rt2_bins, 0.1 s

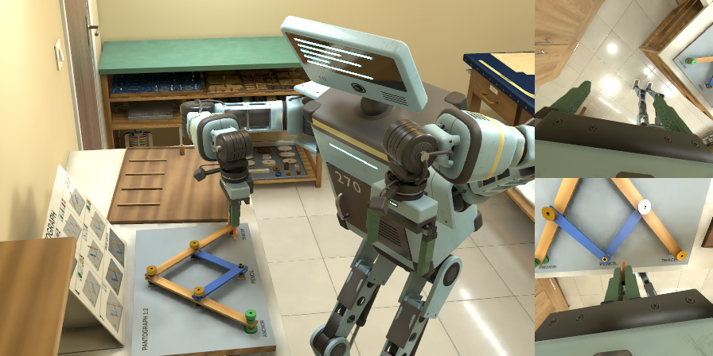R 418 -137 164, 0 -1 -100, -33 -94 1, 6. L 453 418 388, 0 0 -100, 0 -100 0, 110. Base. Camera 1245 1063 1067, -54 -70 -47, -79 61 1

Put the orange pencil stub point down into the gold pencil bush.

0 132 140 125 128 129 129 255 128 128 128 128 128 128 0 128 128 128
